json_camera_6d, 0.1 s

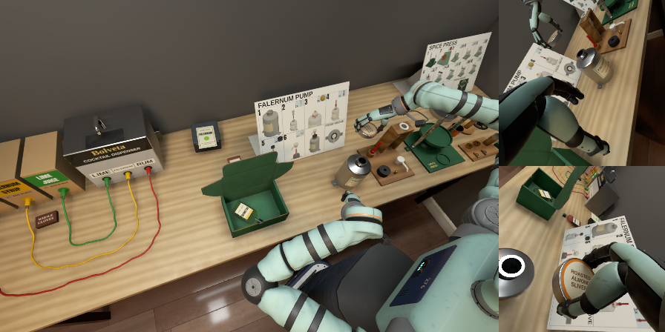R 440 -134 885, -5 51 86, -99 -11 1, 62, tips 13 3 105, 18 77 106, 4 78 105. L 295 143 739, -4 50 86, -33 81 -49, 72, tips 13 3 104, 18 -81 105, 3 -82 105. Base. Camera 1797, 5 -51 -86
{"right": {"position": [0.440, -0.134, 0.885], "rotation": [-0.100, 0.855, -0.509, -0.994, -0.111, 0.009], "gripper": 0.062, "thumb": [0.013, 0.003, 0.105], "index": [0.018, 0.077, 0.106], "middle": [0.004, 0.078, 0.105]}, "left": {"position": [0.295, 0.143, 0.739], "rotation": [0.943, 0.305, -0.132, -0.330, 0.809, -0.487], "gripper": 0.072, "thumb": [0.013, 0.003, 0.104], "index": [0.018, -0.081, 0.105], "middle": [0.003, -0.082, 0.105]}, "base": [0.000, 0.000, 0.000]}

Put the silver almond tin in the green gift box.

{"right": {"position": [0.439, -0.134, 0.885], "rotation": [-0.100, 0.856, -0.508, -0.994, -0.110, 0.010], "gripper": 0.047, "thumb": [0.014, 0.026, 0.103], "index": [0.016, 0.061, 0.106], "middle": [0.005, 0.068, 0.105]}, "left": {"position": [0.294, 0.144, 0.739], "rotation": [0.943, 0.305, -0.132, -0.330, 0.810, -0.486], "gripper": 0.072, "thumb": [0.013, 0.004, 0.104], "index": [0.018, -0.081, 0.105], "middle": [0.003, -0.082, 0.105]}, "base": [0.016, 0.061, -0.060]}
